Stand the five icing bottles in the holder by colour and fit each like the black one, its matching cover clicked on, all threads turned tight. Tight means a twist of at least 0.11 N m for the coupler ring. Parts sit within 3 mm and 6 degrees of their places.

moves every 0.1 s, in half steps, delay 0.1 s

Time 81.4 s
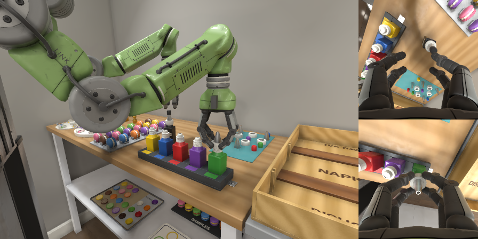C515 R526551372501600500592499462015t519485646i518516646m482514646r482486646e463515335 L491534439499600500508500600052t519534646i518466646m482466646r482534646e422498420

R500498500500480500500t500498500i500501500m500501500r500499500
R498498499502464501500t500494500i500505500m500507500r500493500
R498494499502440501500t499492500i500507500m500509500r500492500
R498490499500418500500t499494501i500507500m500509500r500492500
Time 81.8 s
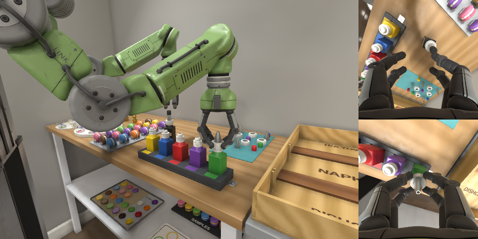C515 R526551372500600500599500486024t519480646i518520646m482519646r482481646e463514335 L492534439499600500508500600052t519534646i518466646m482466646r482534646e422498420

R498488499501398498500t499498500i500503500m500504500r500496500
R498490499501386498500t500500501r500499500
R498494499500380500500m500499500
R498498499500380500500
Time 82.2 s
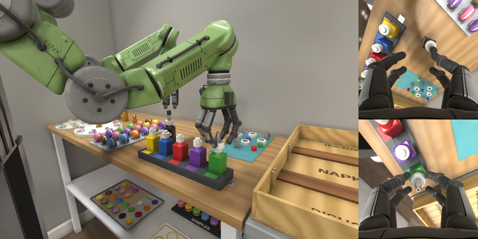C515 R526549372500600501580500559030t519477647i518523646m482524646r482477646e463510335 L491534439499600500508500600052t519534646i518466646m482466646r482534646e422498420

R498500499500380500500
R498500499500378500500
R497498501501378498500
R497498501501378498500
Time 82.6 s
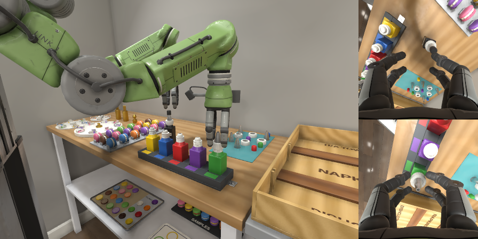C515 R526549372499600501507500600030t519477647i518523646m482523646r482477646e462506335 L492534439499600500508500600052t519534646i518466646m482466646r482534646e422498420

R498498499499380497500
R498498499498380499500
R498500499500378500500
R498500499500378500500
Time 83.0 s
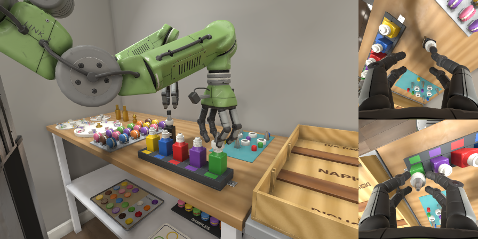C515 R526549372499600500429500570030t519477647i518523646m482523646r482477646e461502334 L491534439499600500508500600052t519534646i518466646m482466646r482534646e422498420

R498500499500380500500
R498498499500380500500
R497498501501378498500
R498498499501378498500
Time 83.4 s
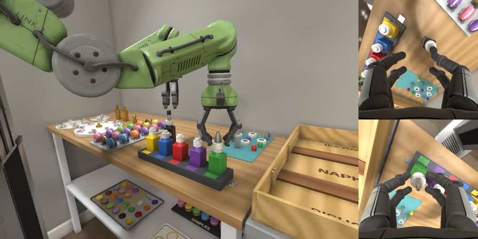C515 R526549372499600500400499492030t519477647i518523646m482523646r482477646e461499334 L492534439499600500508500600052t519534646i518466646m482466646r482534646e422498420

R498498499501378498500
R496498498500380500500e498496499
R498498499500380500500e500506500
R498500499501378498500
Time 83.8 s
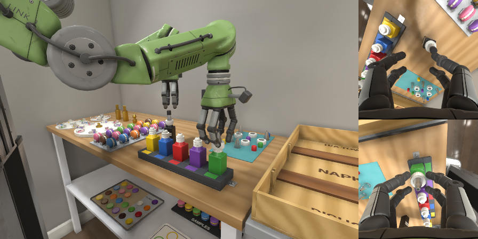C515 R526549372500600500441500419030t519477647i518523646m482523646r482477646e460497334 L491534439499600500508500600052t519534646i518466646m482466646r482534646e422498420

R498500499501378498500e498500499
R498500499498378499500e500502500
R498500499498380499500
R497504501500378500500e499500497
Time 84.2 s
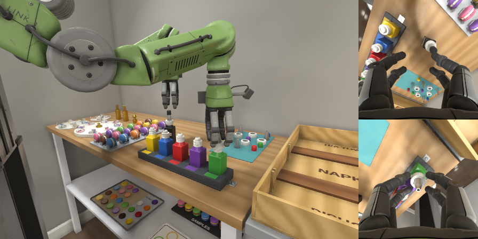C515 R526549372501600499524499403030t519477647i518523646m482523646r482477646e460497333 L492534439499600500508500600052t519534646i518466646m482466646r482534646e422498420

R498508499502378501500
R498510499500386500500
R498506499500426500500
hold
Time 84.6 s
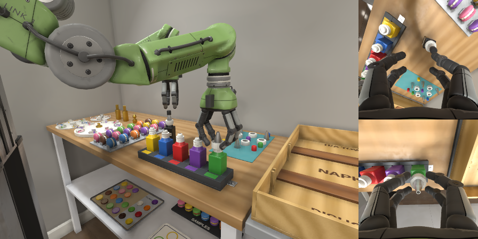C515 R526551372500600500583500444030t519477647i518523646m482523646r482477646e460496333 L492534439499600500508500600052t519534646i518466646m482466646r482534646e422498420

hold
hold
Rt500506499i500496500m500496500r500504500
R498498499501502498500
R498498499501508498500m500496500r500504500
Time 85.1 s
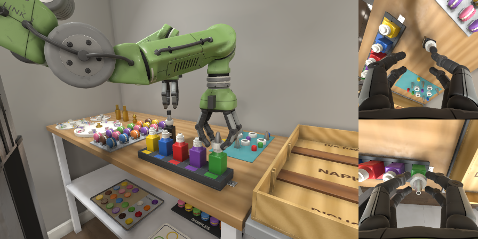C515 R526551372500600500584500445023t519481646i518521646m482520646r482479646e459496333 L492534439499600500508500600052t519534646i518466646m482466646r482534646e422498420

R498498499500516500500t500504500i500496500m500496500r500504500
R498500499500532500500t500504500i500496500m500496500r500504500
R498500499500552500500m500496500r500504500
R498500499500580500500t500499500i500496500m500495500r500504500
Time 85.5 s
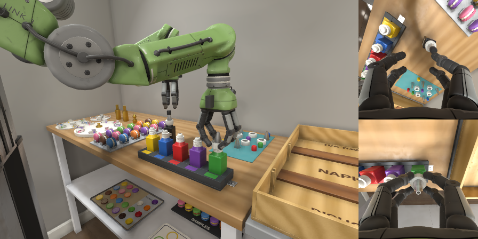C515 R526551372500600500570500428016t519485646i518517646m482517647r482484646e459497333 L491534439499600500508500600052t519534646i518466646m482466646r482534646e422498420

R498500499500602500500t499500500i500500501m500499500r500501500
R498500499500614500500t500509497i500489496m500488495r500511496
R498500499500616500500t500518492i500479490m500477489r500523489
R498498499500616500500t500523489i500470484m500469483r500530484
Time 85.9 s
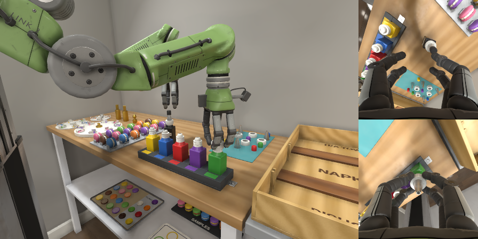C515 R526551372500600500500500400012t519487646i518515646m482514646r482486646e460501334 L491534439499600500508500600052t519534646i518466646m482466646r482534646e422498420

R498498499500618500500m500471484
R498498499500618500500t499519490r500527485
R498498499500618500500i500472485m500472485
R498498499500618500500
